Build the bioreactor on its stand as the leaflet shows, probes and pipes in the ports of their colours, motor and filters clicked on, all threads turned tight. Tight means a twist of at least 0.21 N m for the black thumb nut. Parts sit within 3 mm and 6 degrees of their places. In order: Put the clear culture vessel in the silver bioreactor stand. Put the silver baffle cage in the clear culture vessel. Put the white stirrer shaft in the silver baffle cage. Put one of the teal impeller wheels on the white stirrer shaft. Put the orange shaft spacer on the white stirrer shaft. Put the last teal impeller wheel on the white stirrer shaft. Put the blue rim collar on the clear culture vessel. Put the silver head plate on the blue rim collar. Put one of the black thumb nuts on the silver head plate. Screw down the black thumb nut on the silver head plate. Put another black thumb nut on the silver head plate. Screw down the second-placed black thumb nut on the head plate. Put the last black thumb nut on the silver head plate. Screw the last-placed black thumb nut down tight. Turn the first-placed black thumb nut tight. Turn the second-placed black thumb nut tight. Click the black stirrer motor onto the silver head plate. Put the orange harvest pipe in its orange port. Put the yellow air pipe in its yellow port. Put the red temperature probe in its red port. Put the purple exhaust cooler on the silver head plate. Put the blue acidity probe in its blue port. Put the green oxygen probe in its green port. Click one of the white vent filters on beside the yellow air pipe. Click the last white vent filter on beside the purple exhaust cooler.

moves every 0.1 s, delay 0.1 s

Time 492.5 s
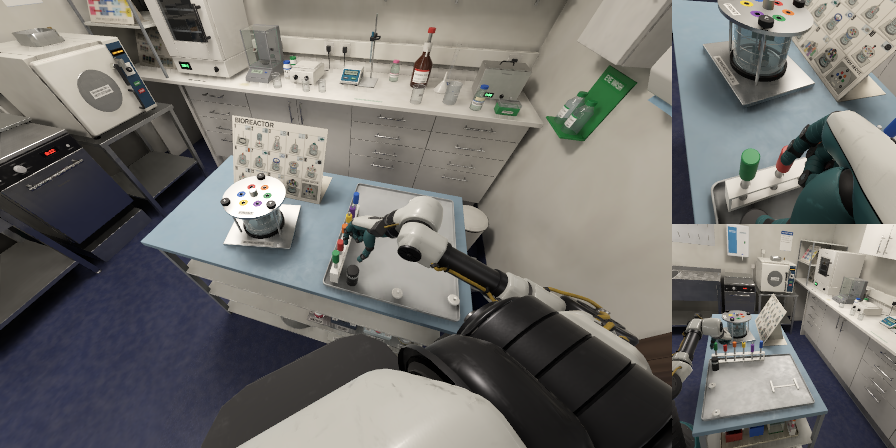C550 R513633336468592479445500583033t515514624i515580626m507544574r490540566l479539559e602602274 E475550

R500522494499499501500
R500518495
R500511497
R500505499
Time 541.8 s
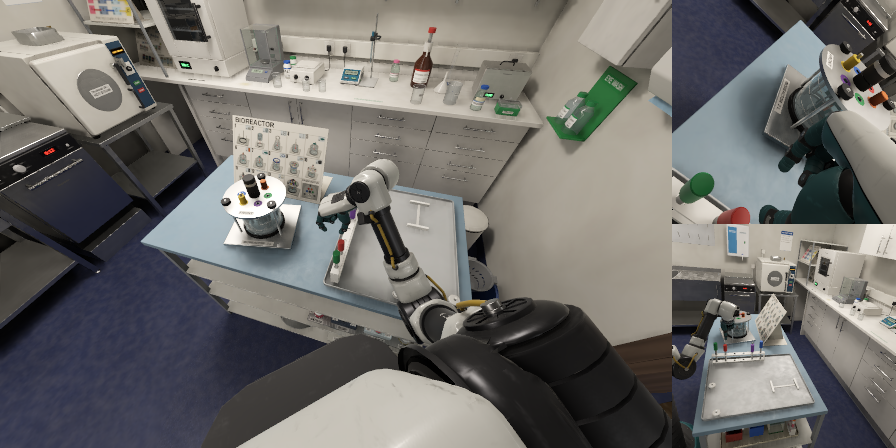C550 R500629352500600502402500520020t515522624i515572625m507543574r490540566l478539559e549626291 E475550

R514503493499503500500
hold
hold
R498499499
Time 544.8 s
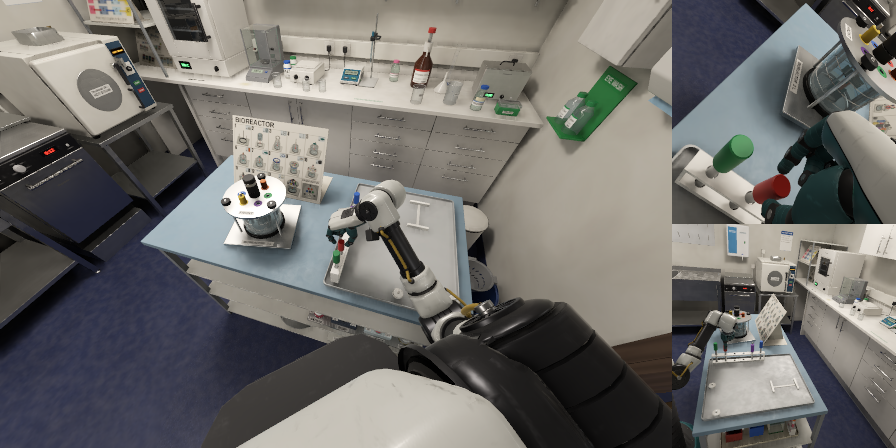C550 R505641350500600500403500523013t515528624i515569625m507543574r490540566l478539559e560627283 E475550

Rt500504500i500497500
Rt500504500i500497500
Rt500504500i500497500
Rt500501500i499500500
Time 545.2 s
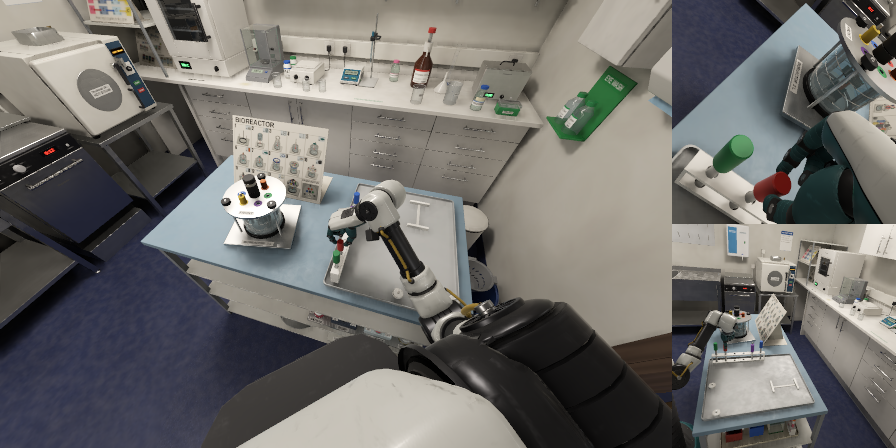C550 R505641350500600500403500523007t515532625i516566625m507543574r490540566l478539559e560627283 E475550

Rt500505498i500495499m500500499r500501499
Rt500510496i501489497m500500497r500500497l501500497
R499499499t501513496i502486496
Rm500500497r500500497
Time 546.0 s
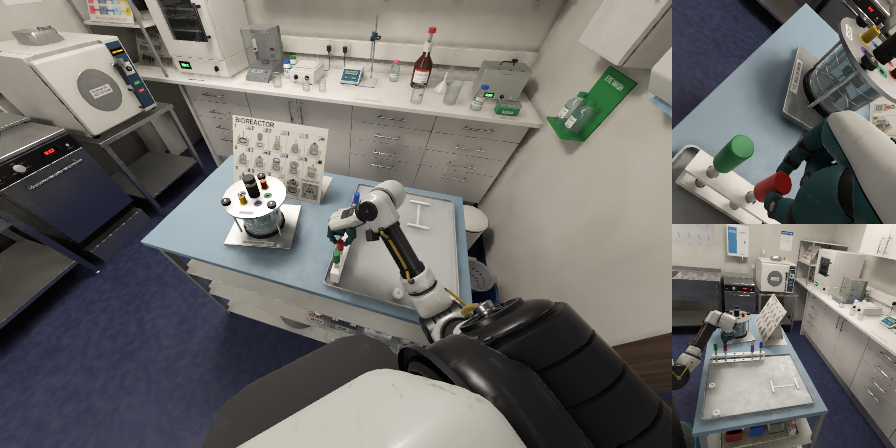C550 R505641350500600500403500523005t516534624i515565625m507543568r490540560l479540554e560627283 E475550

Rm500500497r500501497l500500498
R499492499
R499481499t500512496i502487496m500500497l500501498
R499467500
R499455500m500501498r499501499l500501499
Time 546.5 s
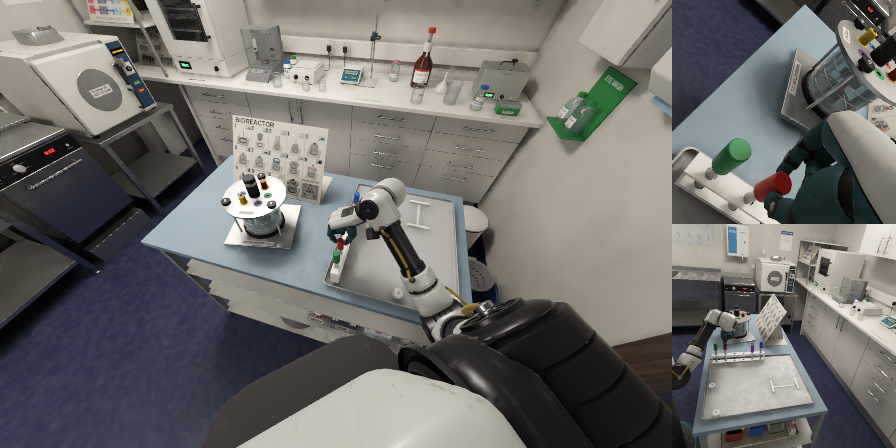C550 R505638350500600500403500523005t515534624i515565625m507543565r491541557l479540552e560626284 E475550

R499446503
R498441508500501500500
R496446521501504501500m500501500r500502499
R494458539501507502500
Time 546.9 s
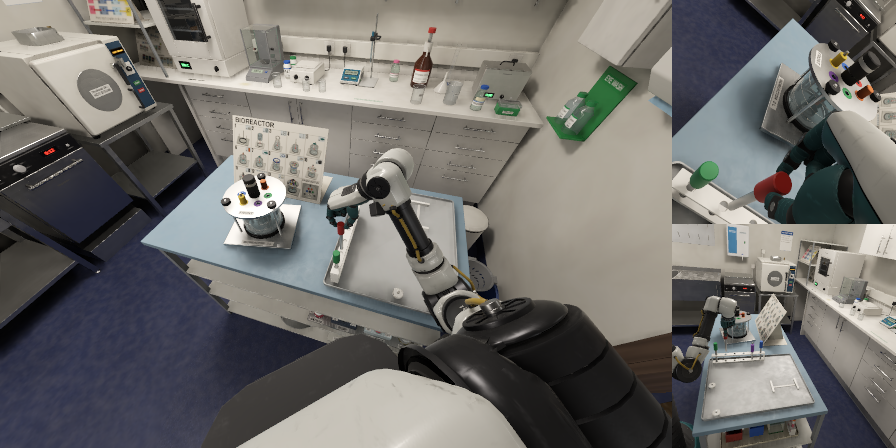C550 R505618351500600500403500524005t515534624i515564625m507544563r490541556l478541551e562620297 E475550

R491468552501509502500
R490470556501509501500
R488468553501508501500
R486465547501507500500
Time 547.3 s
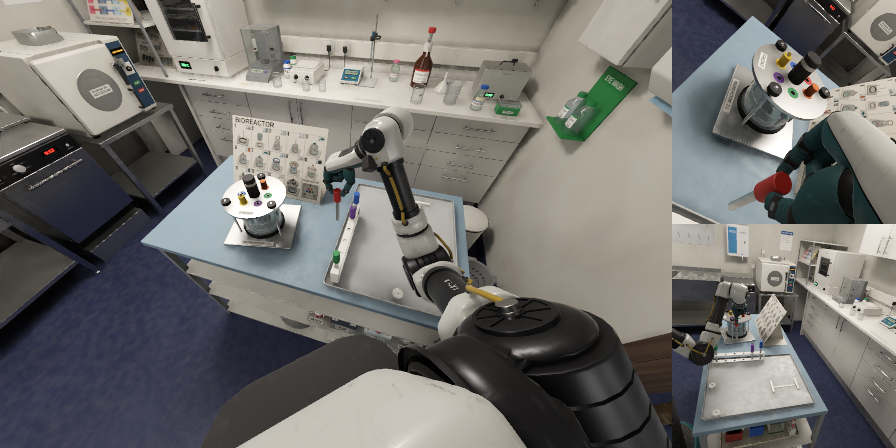C550 R502603370497600501406497534006t515534624i515564625m507545563r490543556l478541551e549611312 E475550

R484464539501505500500
R483464530500504499500
R484468522
R485471517500501498500
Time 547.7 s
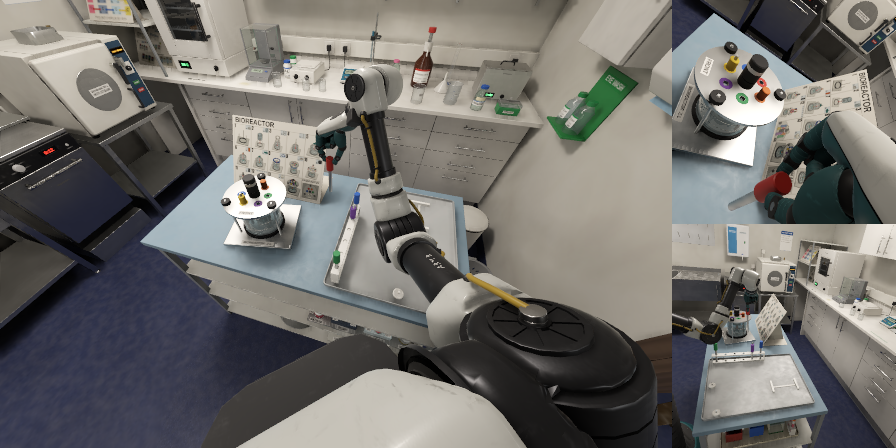C550 R496590387497600500409497541006t515534624i515564625m507545563r490543556l478541551e533597323 E475550

R488476513500501498500
R491480509
R494486505
hold
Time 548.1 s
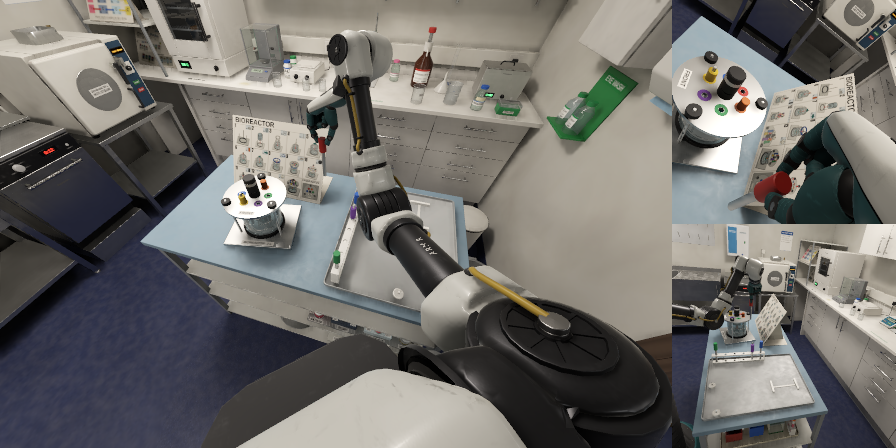C550 R492580393499600499410499543006t515534624i515564625m507545563r490543556l478541551e524585328 E475550

hold
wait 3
R499498498
R499498497
hold
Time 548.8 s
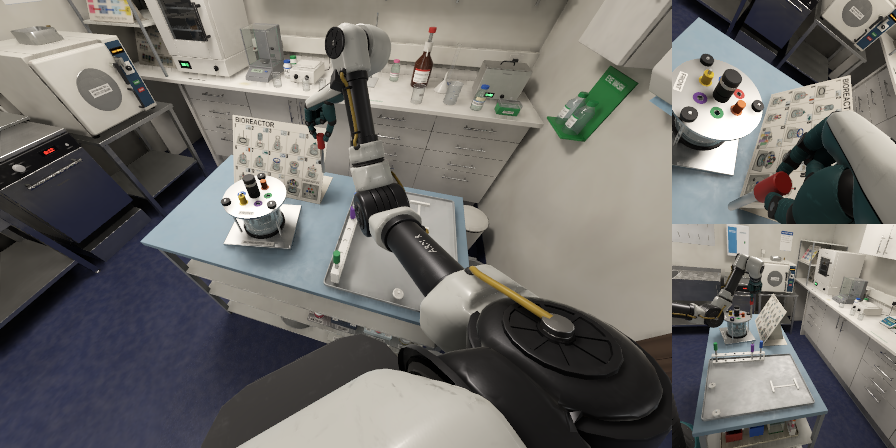C550 R491579394499600500410499543006t515534624i515564625m507545563r490543556l478541551e523584329 E475550

hold
hold
B500500504
B500500517
B500500534
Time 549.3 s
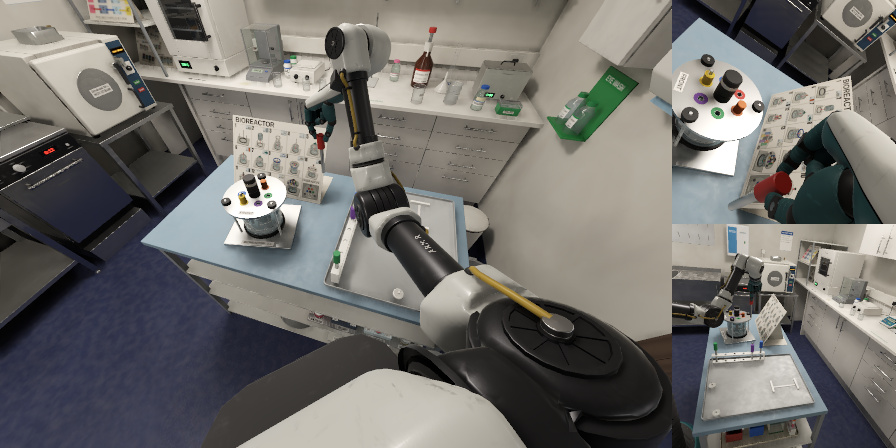C550 R491579394499600500410499543006t515534624i515564625m507545563r490543556l478541551e523584329 E475550

R498498499500500499500 B500500550
B500500560
B500500564
B500500562
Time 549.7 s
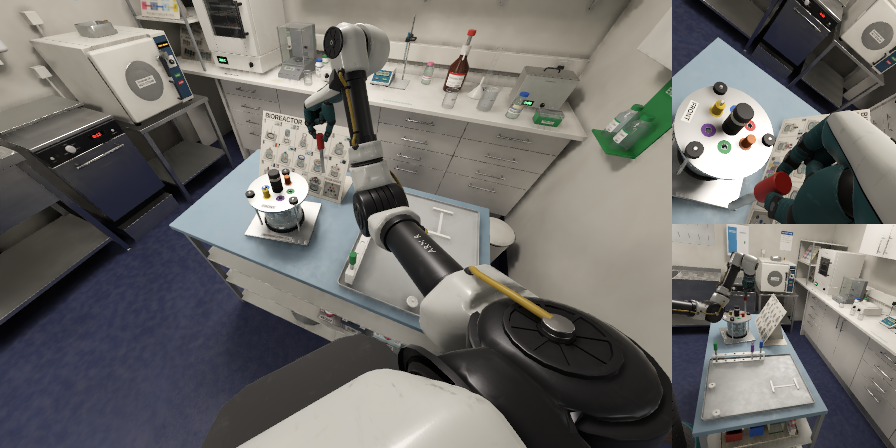C550 R491579394499600500410500543006t515534624i515564625m507545563r490543556l478541551e522584329 E475550

B500500553
B500500540
B500500522
hold
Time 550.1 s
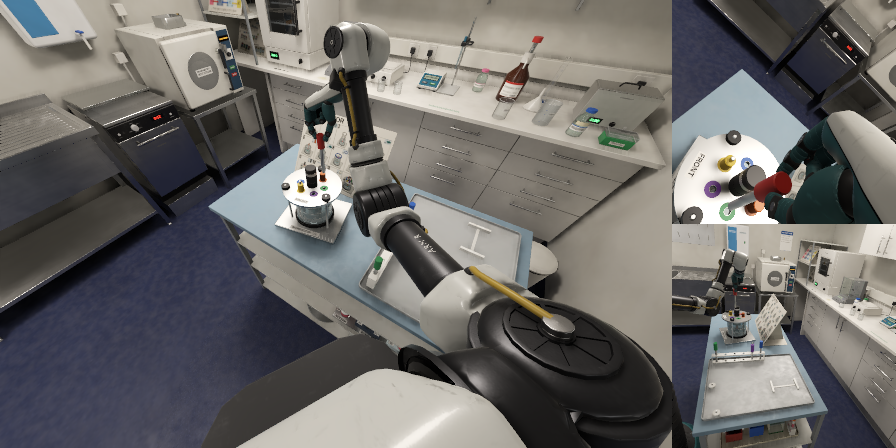C550 R491579394500600500410500543006t515534624i515564625m507545563r490543556l478541551e523584328 E475550

hold
R500498498
hold
hold
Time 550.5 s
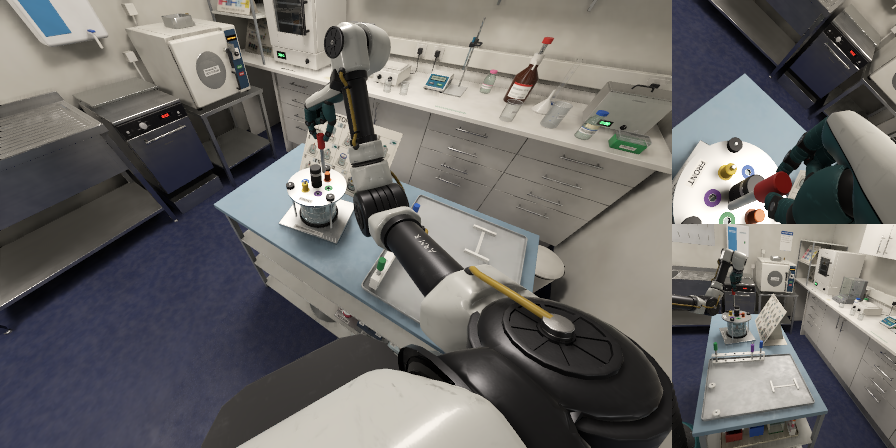C550 R491579394500600500410500543006t515534624i515564625m507545563r490543556l478541551e523584329 E475550

hold
R496494508500502500500
R492489520500504501500
R488486531501507502500
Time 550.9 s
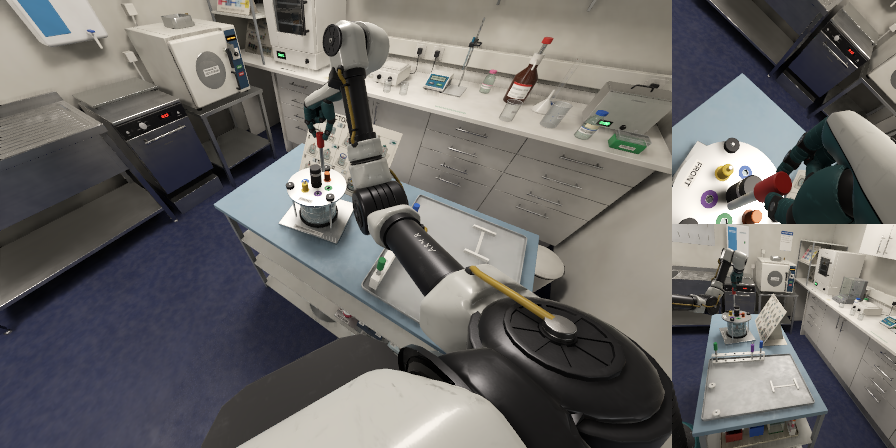C550 R490578396499600500410500544006t515534624i515564625m507545563r490543556l478541551e522583329 E475550

R485489538501508502500
R485501538501508501500
R488515532502507501500
R492527521502505501500
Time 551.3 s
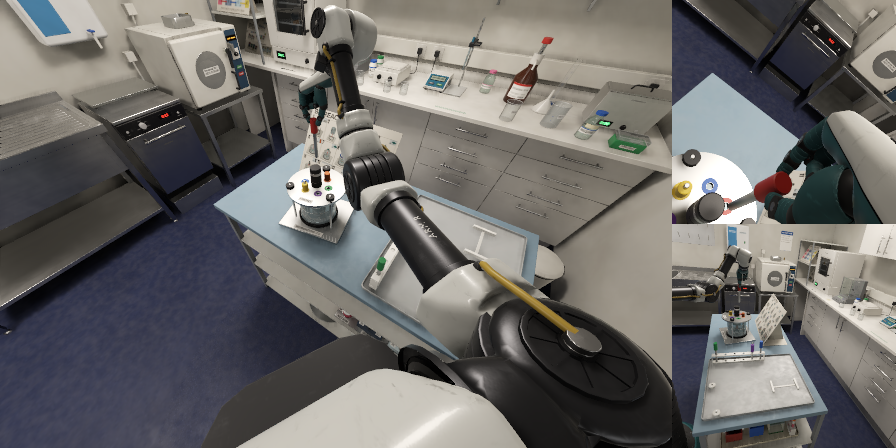C550 R485577411497600500415498553006t515534624i515564625m507545563r490543556l478541551e517568332 E475550

R495532511502503501500
R498531503
R499529500
R499523498
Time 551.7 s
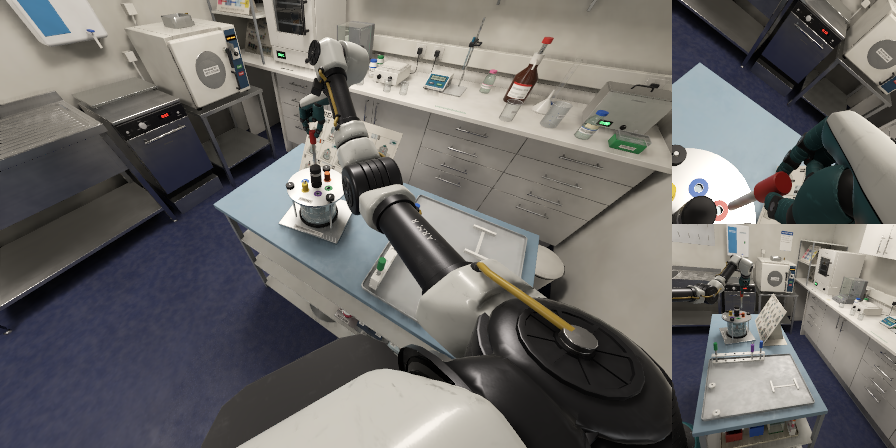C550 R483589416496600501417496556006t515534624i515564625m507545563r490543556l478541551e517570331 E475550

R499520498
R499515498
R499510498
R500505498
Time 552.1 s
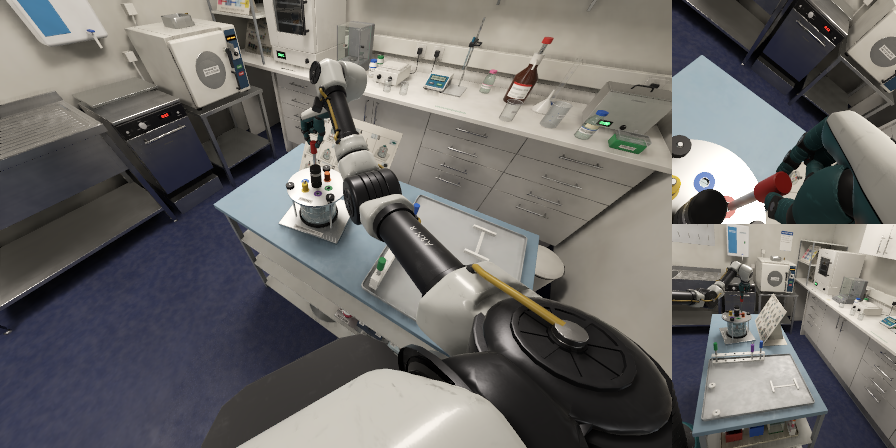C550 R483598416496600502417496556006t515534624i515564625m507545563r490543556l478541551e517576330 E475550

hold
hold
hold
R499498498
R499499498499500500500
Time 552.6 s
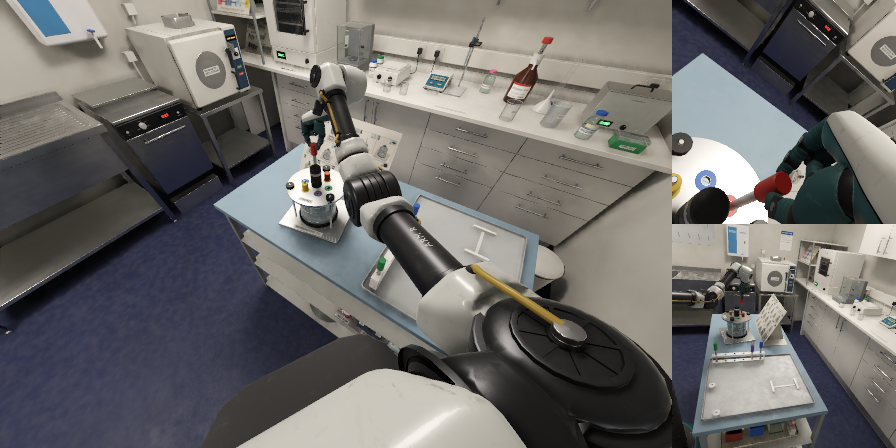C550 R483599416496600502417496556006t515534624i515564625m507545563r490543556l478541551e518577330 E475550

R499500498
R499500498
R499500498
R499501497
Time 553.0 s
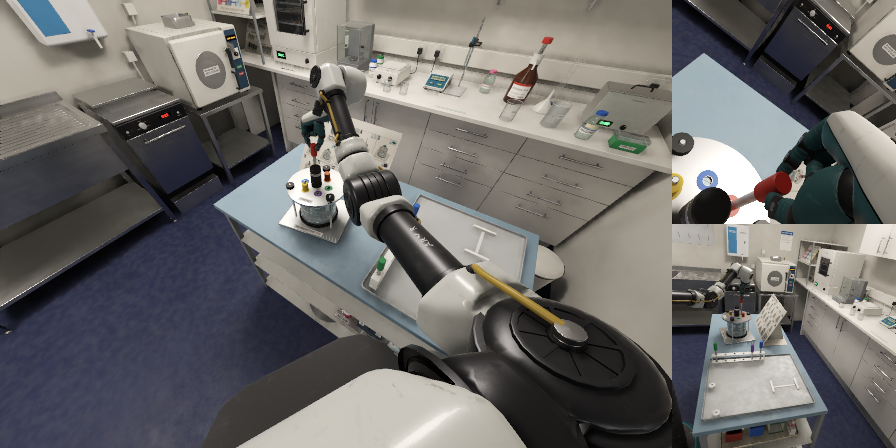C550 R483600416496600501417496556006t515534624i515564625m507545563r490543556l478541551e518577330 E475550

R499502497
R500502498
R500502498
R500503498
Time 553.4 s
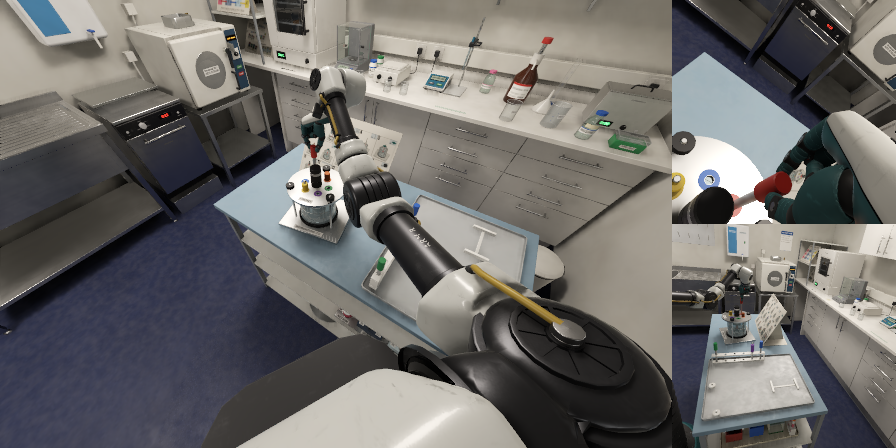C550 R483601416496600501417496556006t515534624i515564625m507545563r490543556l478541551e518577329 E475550

R499504498
R499503498
R499502498
hold
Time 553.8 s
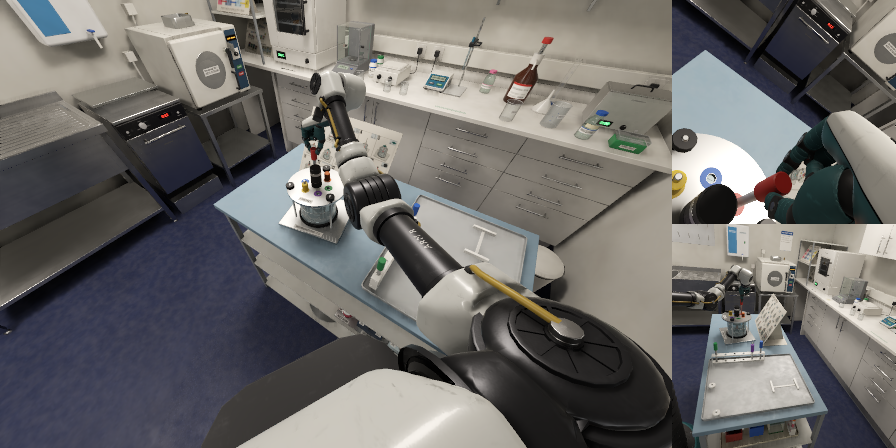C550 R483603416496600501417496556006t515534624i515564625m507545563r490543556l478541551e518579329 E475550

hold
hold
R500502498
R500508498
R500515498
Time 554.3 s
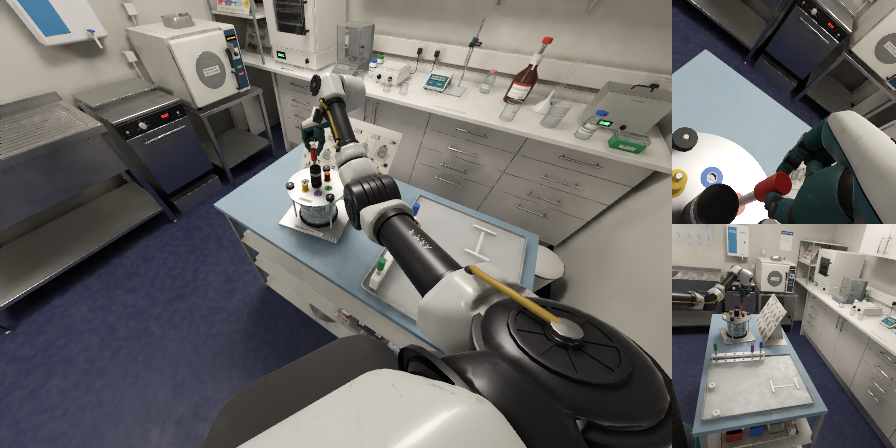C550 R483605416496600501417496556006t515534624i515564625m507545563r490543556l478541551e518579329 E475550

R500518498
R500520498
R500518498
R499517498
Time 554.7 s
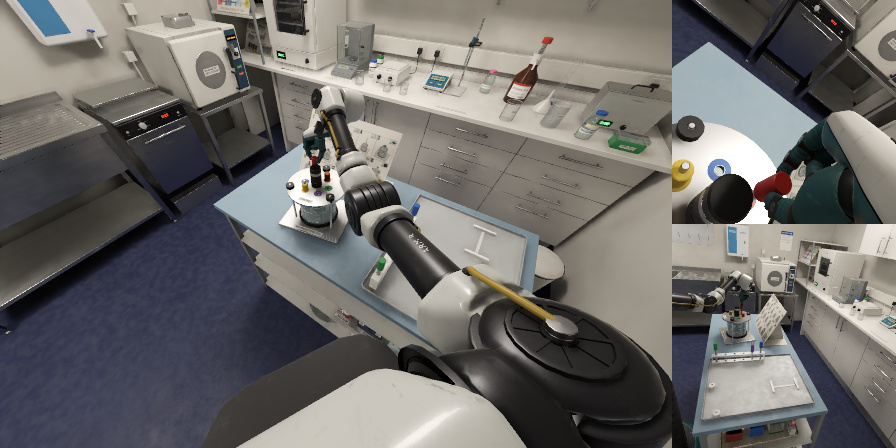C550 R483613416496600501417496556006t515534624i515564625m507545563r490543556l478541551e518582328 E475550

R499515498
R499513498
R500511498500500499500
R500507498t500511497i503486496
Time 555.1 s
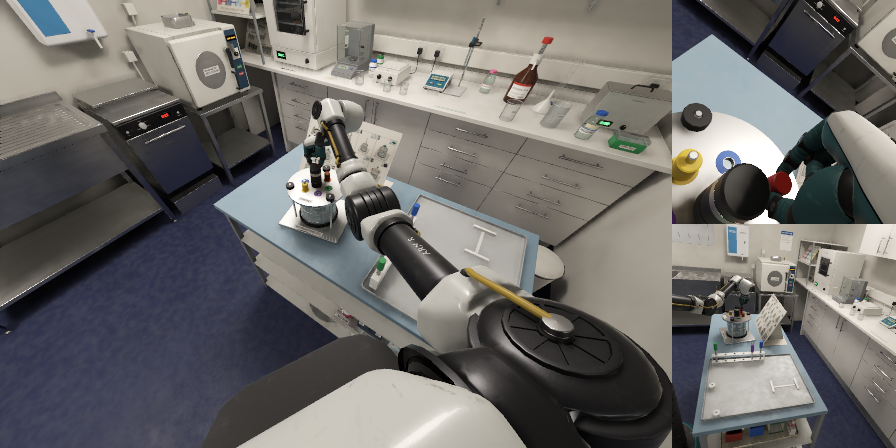C550 R483619416496600501417496556006t515534624i515564625m507545563r490543556l478541551e519585327 E475550

R500505498
hold
hold
hold
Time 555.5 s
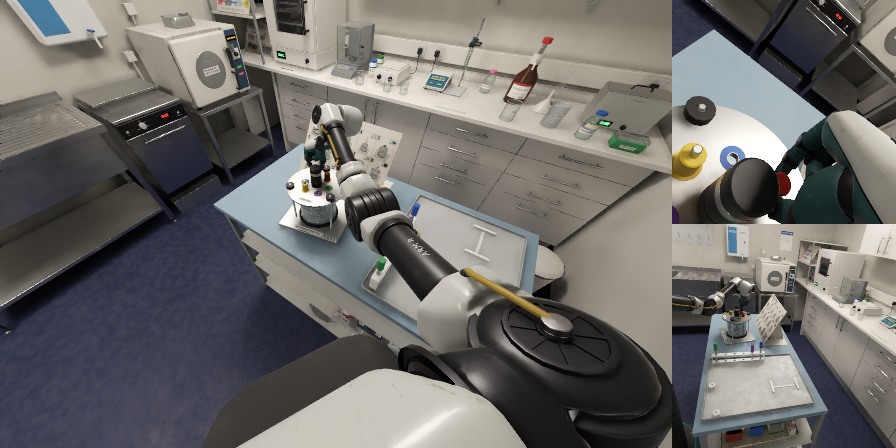C550 R483622416497600500417497556006t515533624i517564625m507545563r490543556l478541551e519585327 E475550

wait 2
Rt500507498i500494498
Rt500500499i500499500
Rt500498500i500502500
Rt500496500i501504500
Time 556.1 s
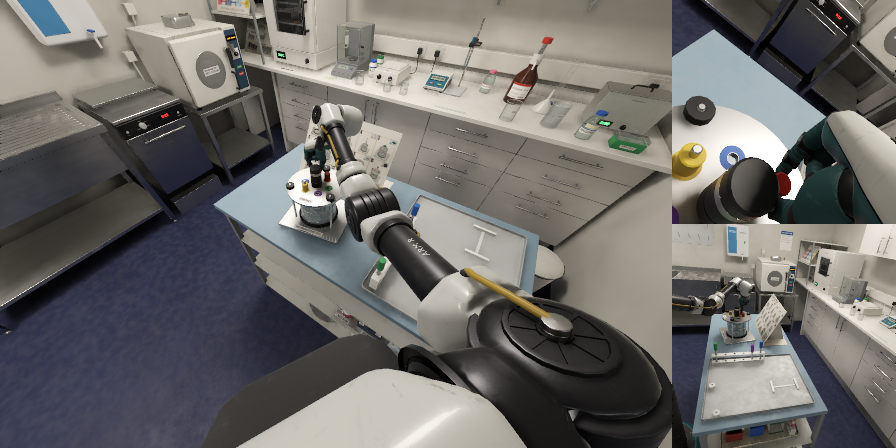C550 R483622416497600500417497556007t515532624i516564625m507545563r490543556l478541551e519585327 E475550

hold
Ri500502500
hold
Rt500497500i499499500m500499503r500498502l500499502
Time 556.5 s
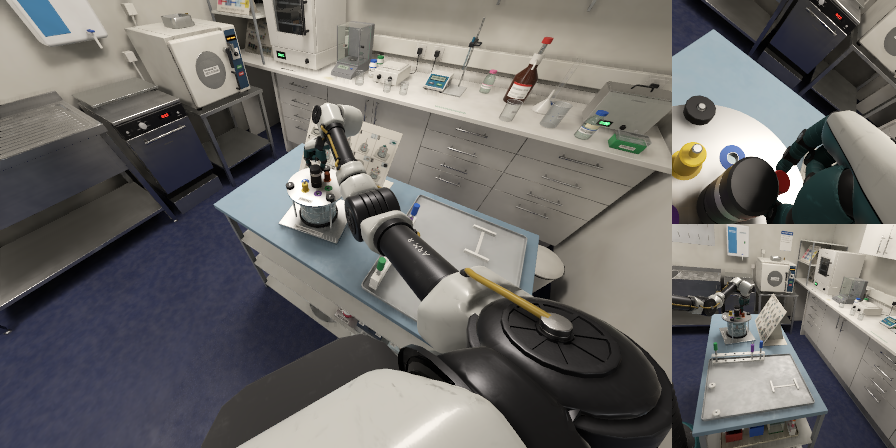C550 R483622416497600500417497556013t514529624i517568625m507545563r490543556l478541551e519585327 E475550

Rm500499506r500499504l501497503
Ri499499500r500499503l500498505
Rm499499505
R499496498t501496500i500503500m499500504r500500502l500500503
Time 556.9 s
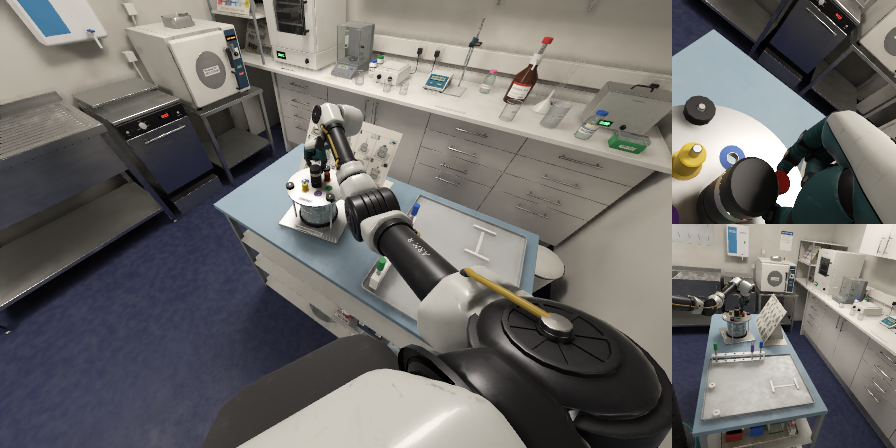C550 R483622416497600500417497556015t514526624i516568625m507544568r490542559l479539554e519585327 E475550

R499487498i500504500m500500502
R502476497500501500500m500500502r500500502l501500502
R514471491501504500500m500500502r500500502l501500502
R529474484501507499500m500500502r500500502
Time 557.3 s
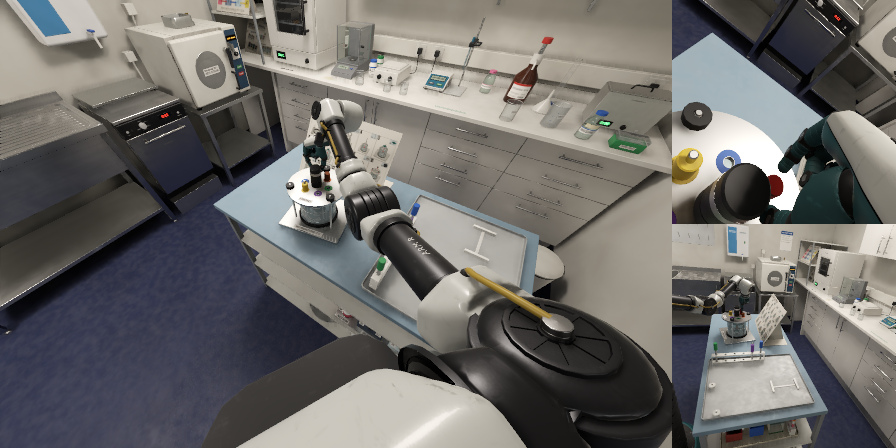C550 R483617416497600500418497557020t515523624i516571625m506544572r490542561l478539558e519584327 E475550

R544486477501511498500m500500502r500500502
R553497474502515498500r500500502l500500501
R557508470502518497500
R556512468502520496500r500499502
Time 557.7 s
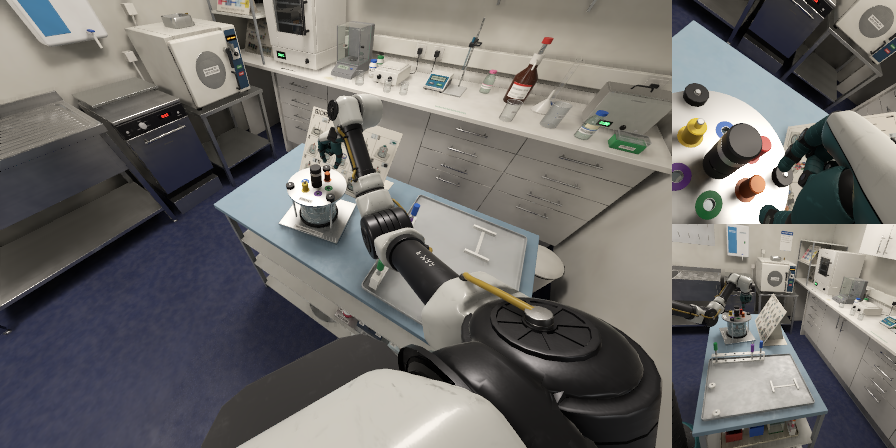C550 R499611409499600504427497568020t515522624i516572625m506543574r490542564l479539559e530598322 E475550

R555515467501522496500
R554516467501523496500
R554517467501525495500
R554518467501526494500
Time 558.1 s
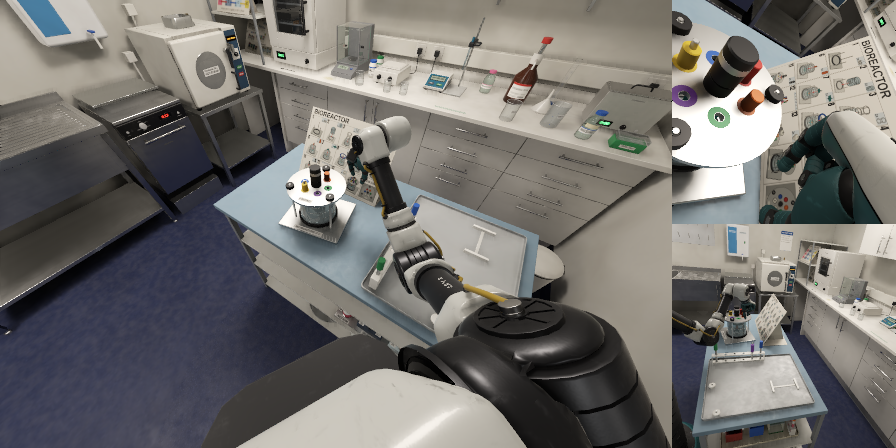C550 R521617397505600506450497586020t515522624i516572625m506543574r490541566l478539560e549613309 E475550

R552517468500525494500
R549516470500523495500
R544515473500521495500
R539513476500519496500
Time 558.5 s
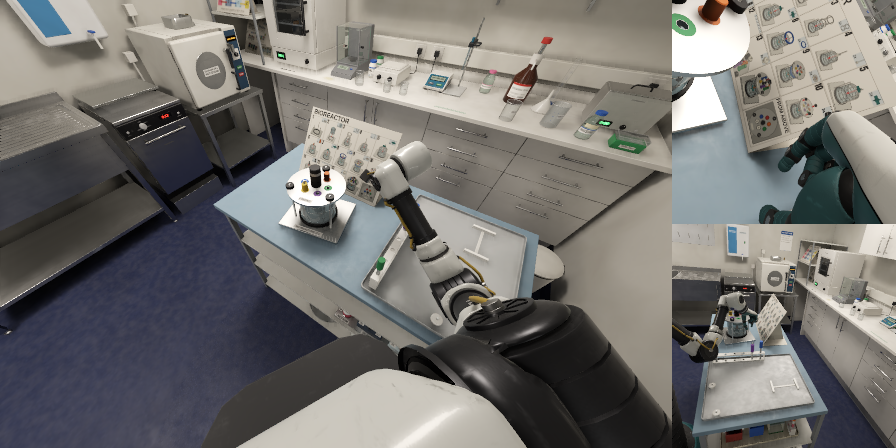C550 R543625384514599504482499598020t515522624i516572625m506543574r490541566l479539560e569617296 E475550

R532510480499516496500
R527508484499513497500
R520506487499510498500
R515505490499508498500
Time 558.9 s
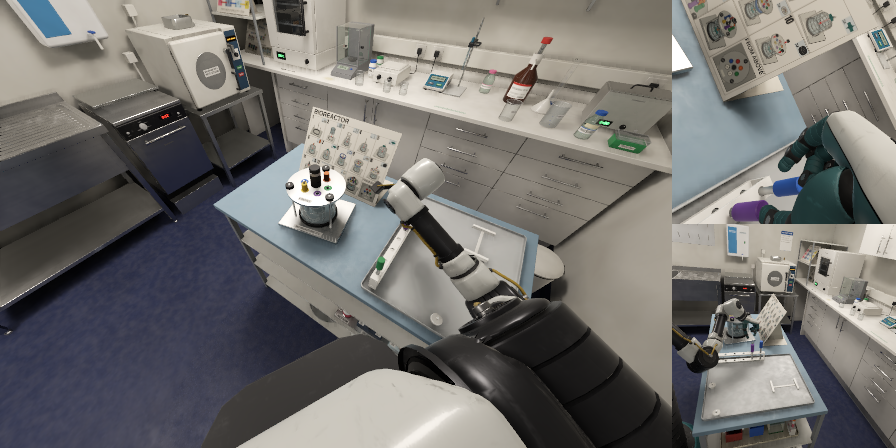C550 R557630376519598500505499600020t515522624i516572625m506543574r490541566l479539560e583614287 E475550

R508502494
hold
hold
hold
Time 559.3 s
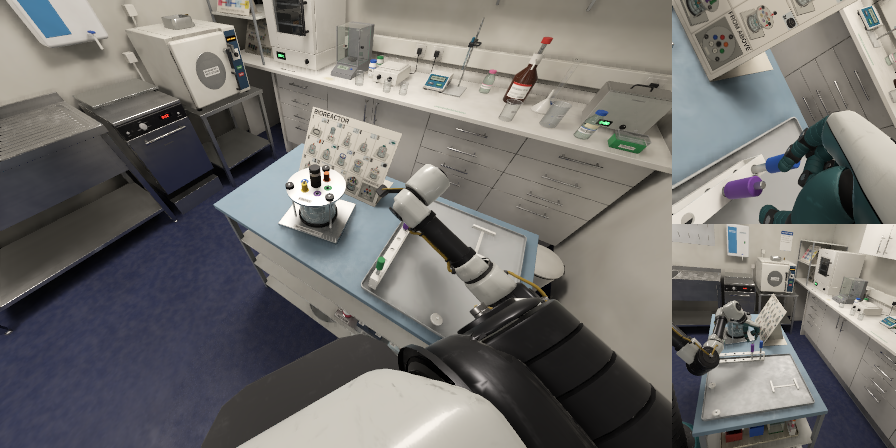C550 R561631373520598498512500599020t515522624i516572625m506543574r490541566l479539560e588611285 E475550

hold
hold
R498499501
hold
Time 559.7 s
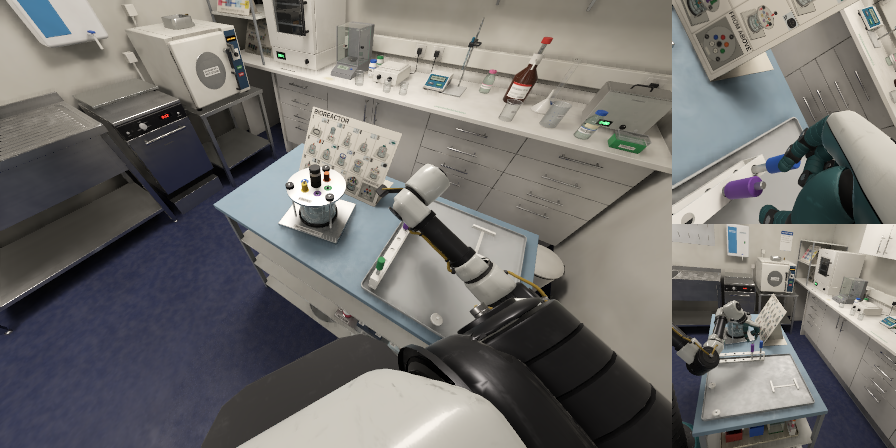C550 R561631373520598498512500599020t515522624i516572625m506543574r490541566l479539560e588611285 E475550

hold
hold
R499503502
R499508503500501499500
R499512502
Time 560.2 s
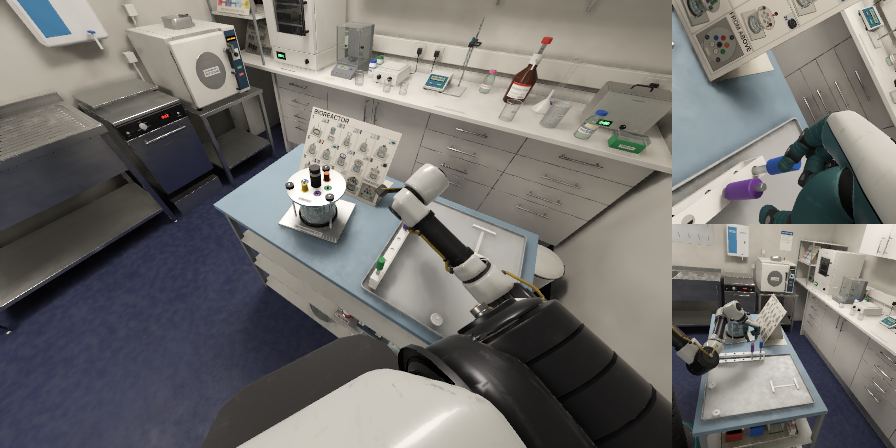C550 R561632374520598498512500599020t515522624i516572625m506543574r490541566l479539560e587612285 E475550

R498514501
R499513500
R499512500
R499510499
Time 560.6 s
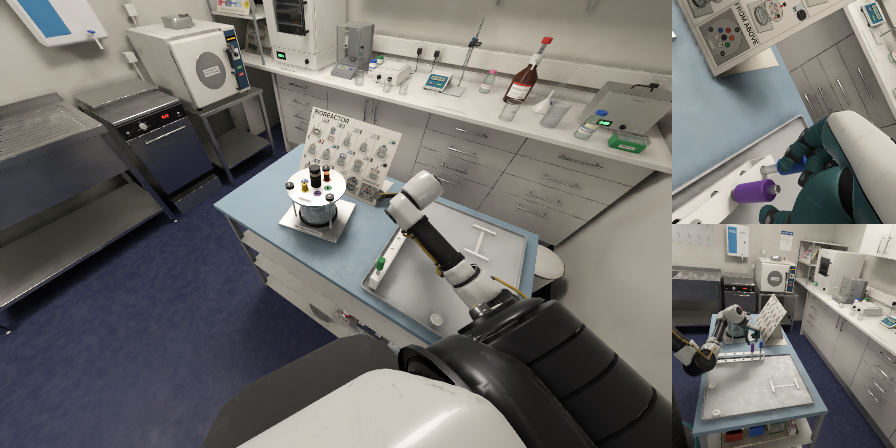C550 R561637375521598497513500599020t515522624i516572625m506543574r490541566l479539560e583616284 E475550

R499508499
R499506499
R499504500
hold
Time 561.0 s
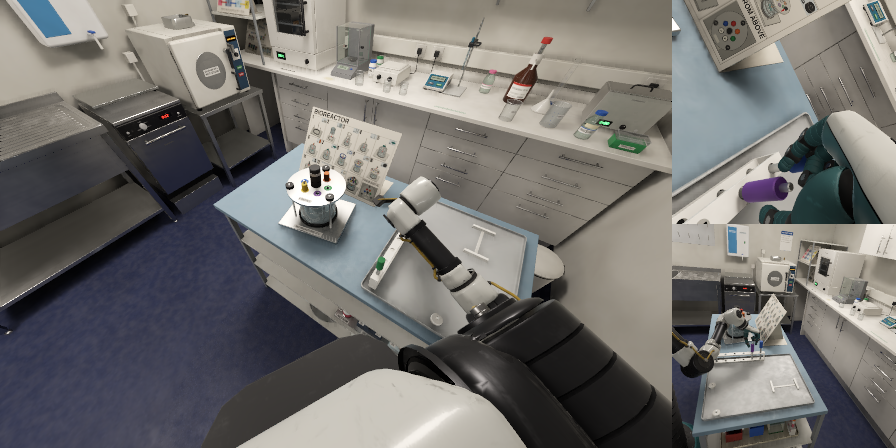C550 R561641375521598497513500599020t515522624i516572625m506543574r490541566l479539560e582617282 E475550

hold
hold
R499499499t500504500i500496500
hold
Rt500504500
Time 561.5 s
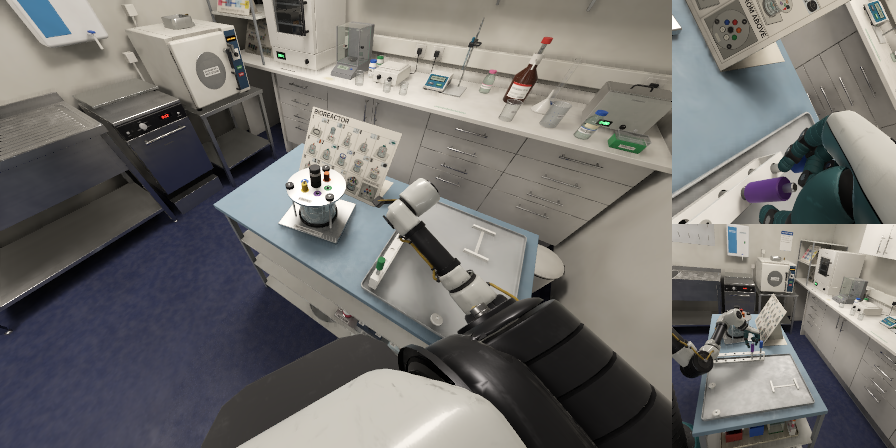C550 R561642375521598497513500599019t515523624i516571625m506543574r490541566l479539560e581618282 E475550

Rt499504500i499496500
Ri499496500
Rt500504500i500496500
Rt500504500i500495500
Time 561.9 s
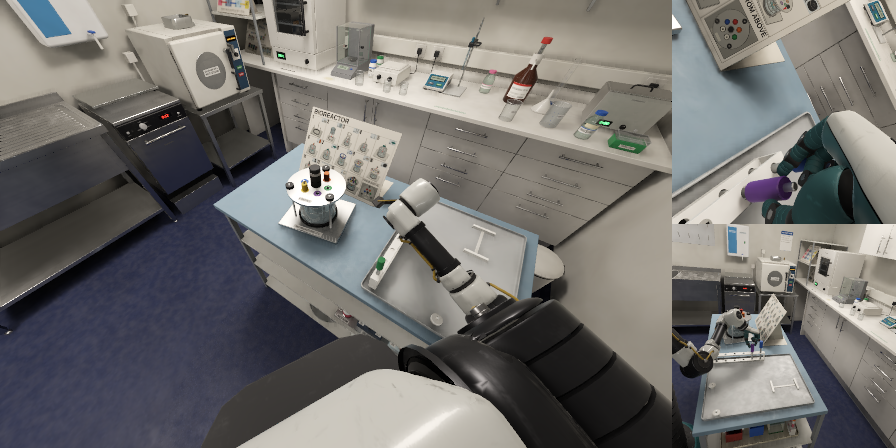C550 R561642375521598498513500599011t515528624i515566625m506543574r490541566l479539560e581618282 E475550

Rt500504500i500495500
Rt500501500i500498500
Rt501506498i501494498m500500498r500500499l500500499
Rt501512496i502489496m500500497r500500497l501500497
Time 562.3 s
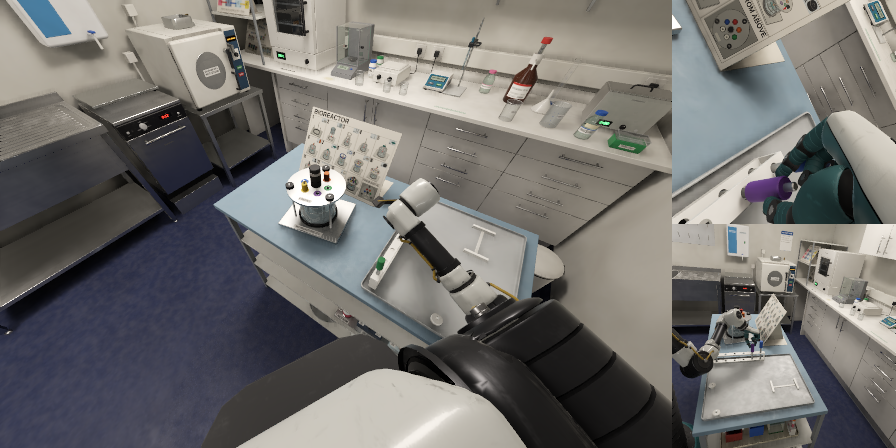C550 R561642375521598498513500599008t515530625i515563626m506543574r490541566l479539560e581618282 E475550

Rt501514495i502487495m500500497
Rt501514496i502487496m500500497r500500497l501501497
Rm500500497r500500497l501501497
Rm500500497
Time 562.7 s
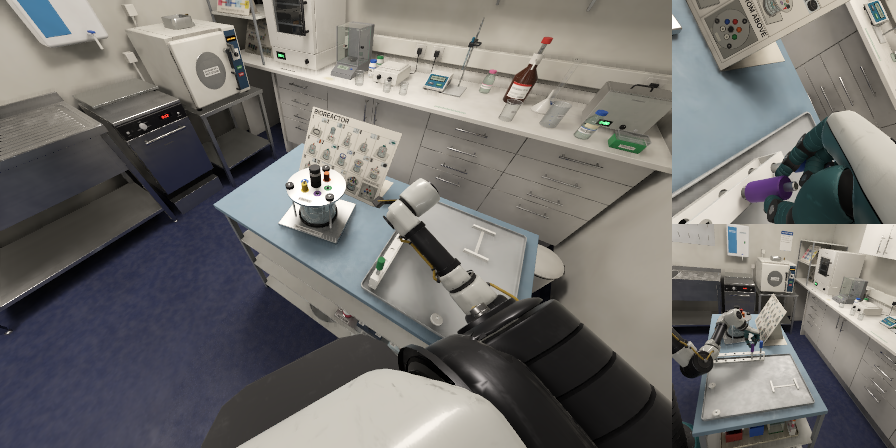C550 R561642375521598497513500599006t515532624i515562625m506544571r490540562l479539557e581618282 E475550

Rm500500497r500500497l500500498
hold
R499496500m500500497r500501497l500500498
R499487500
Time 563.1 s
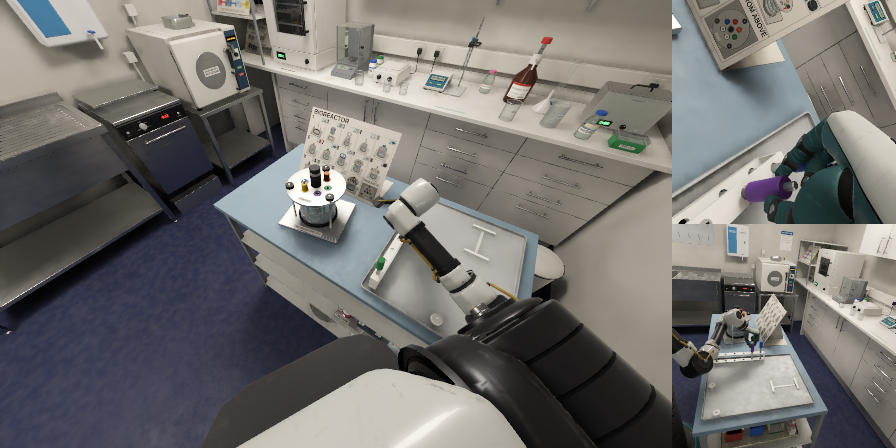C550 R561642375521598497513500599006t515532624i515562625m507544567r490540559l479540554e581618282 E475550

R499475500t502513496m500500497l500501498
R499463499r499501499
R497453500500499500500
R490446502500497500500m500501499r499501499l500501499
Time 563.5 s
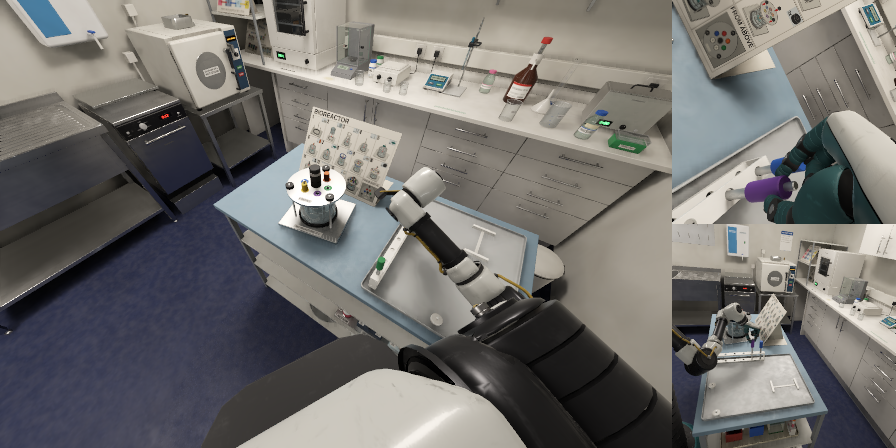C550 R561632375521598498513500599006t515532624i515562625m507544564r490542557l478541552e584614285 E475550

R481443504500494500500
R469448507500490500500
R459453509500486500500
R451460511499484500500
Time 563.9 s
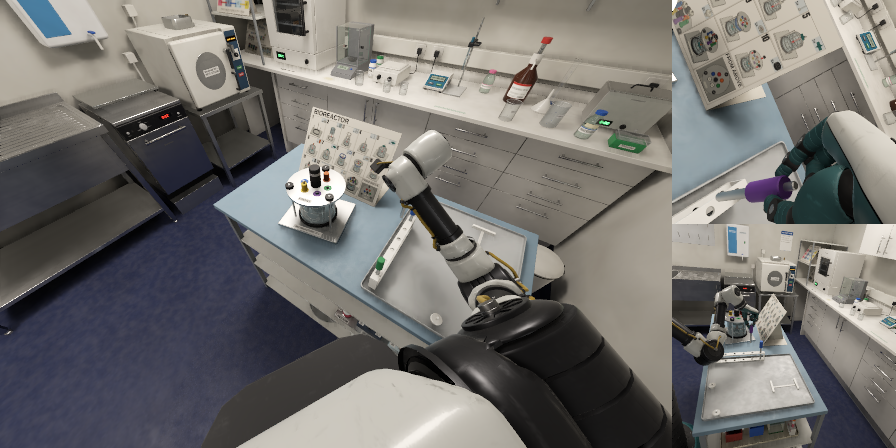C550 R553611377521598500502499600007t515532624i515562625m507545563r490542556l478541551e579611297 E475550

R449464512500483500500
R446469512500481500500
R446473512500481499500
R444479512500480499500
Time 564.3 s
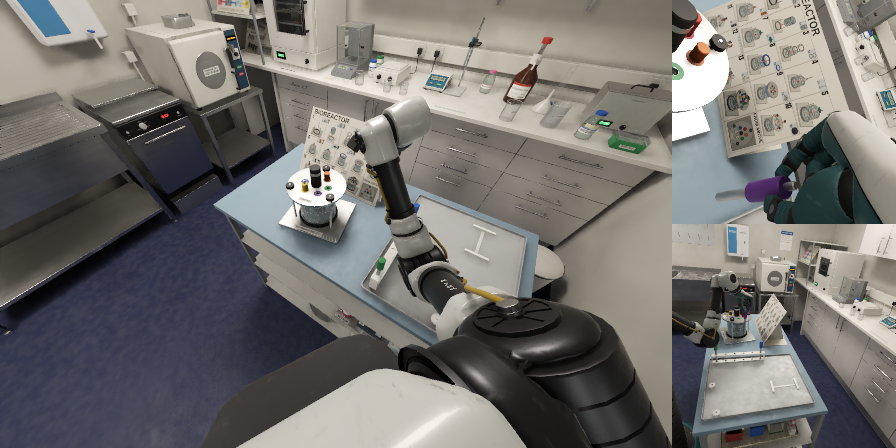C550 R533597382520598505477500597007t515532624i515562625m507545563r490542556l478541551e549612310 E475550

R443483512501480500500
R446488511501481500500
R449491510500482500500
R452495510500483500500
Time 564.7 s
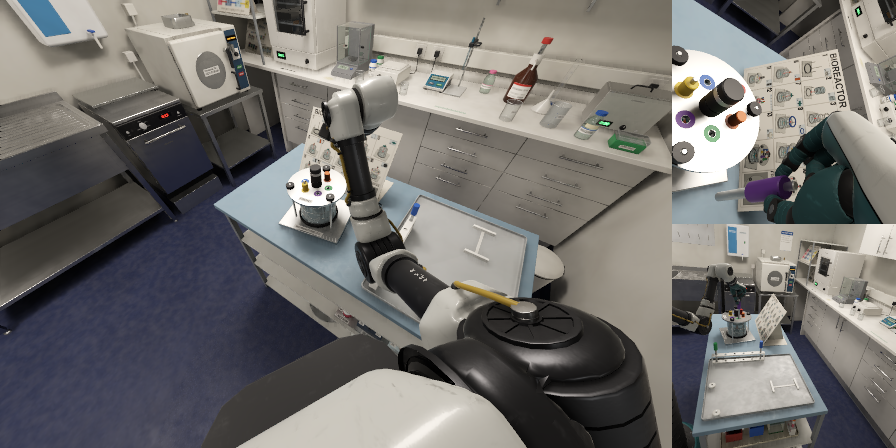C550 R511592388519598510452500588007t515532624i515562625m507545563r490542556l478541551e525606315 E475550

R456497509501485501500
R460499508501486501500
R464500507501487501500
R470504505500490500500
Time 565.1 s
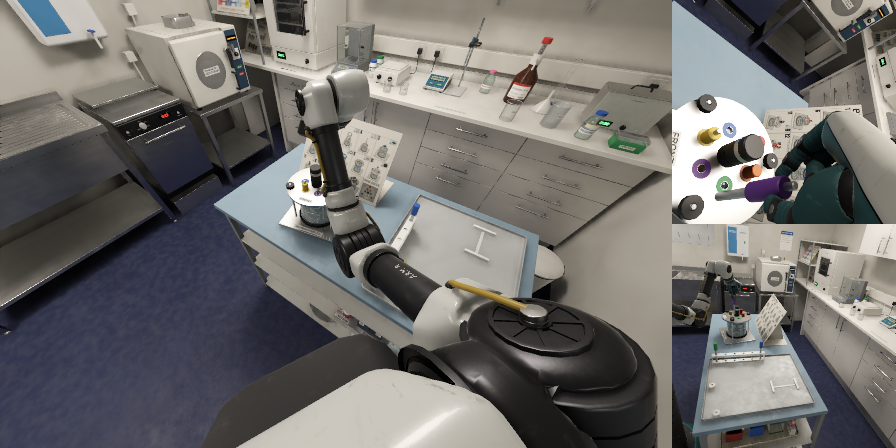C550 R493591392516598514434500576007t515532624i515562625m507545563r490542556l478541551e513601315 E475550

R476508504500492500500
R485512502500495500500
R494514500
R498514498501499501500
